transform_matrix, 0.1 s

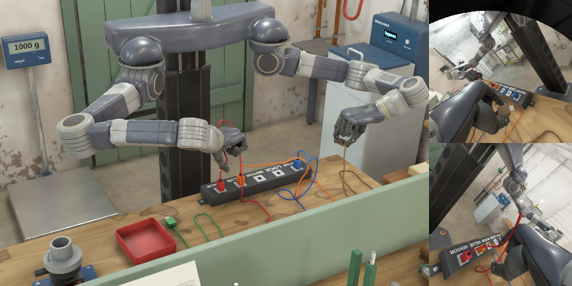R 381 -86 148, -9 35 -93, -55 76 34, 24, tips 15 20 124, 15 74 125, 7 43 74, -10 40 66, -22 39 59. L 417 254 140, -17 -29 -94, 48 81 -33, 10, tips 16 -28 124, 17 -60 126, 7 -45 62, -10 -43 56, -22 -42 51. Base. Camera 1516 -717 900, -78 40 -48, 46 89 0
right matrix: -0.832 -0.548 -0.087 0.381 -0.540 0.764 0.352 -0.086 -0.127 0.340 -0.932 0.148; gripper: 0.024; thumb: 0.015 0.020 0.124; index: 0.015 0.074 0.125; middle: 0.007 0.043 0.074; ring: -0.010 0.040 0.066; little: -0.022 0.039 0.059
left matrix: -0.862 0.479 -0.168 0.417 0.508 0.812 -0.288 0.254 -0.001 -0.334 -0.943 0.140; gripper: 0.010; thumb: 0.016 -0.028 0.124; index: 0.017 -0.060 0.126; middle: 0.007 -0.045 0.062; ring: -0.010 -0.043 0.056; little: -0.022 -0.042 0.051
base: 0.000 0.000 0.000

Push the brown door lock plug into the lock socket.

right matrix: -0.873 -0.471 -0.126 0.387 -0.486 0.825 0.289 -0.120 -0.032 0.313 -0.949 0.144
left matrix: -0.809 0.577 -0.113 0.405 0.574 0.733 -0.365 0.232 -0.127 -0.360 -0.924 0.145; gripper: 0.000; thumb: 0.017 -0.044 0.120; index: 0.019 -0.043 0.120; little: -0.021 -0.041 0.052
